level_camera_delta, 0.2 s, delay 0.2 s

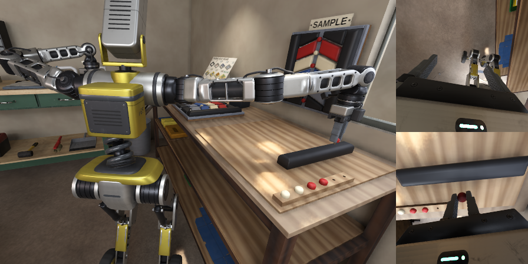R 492 253 587, 0 100 0, 86 0 51, 20. L -539 206 993, 0 100 0, 100 0 -8, 110. Base. Camera 364, 1 39 92, 100 -3 0

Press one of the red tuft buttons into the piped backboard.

R500500501500500500480 L500500499 B500500627
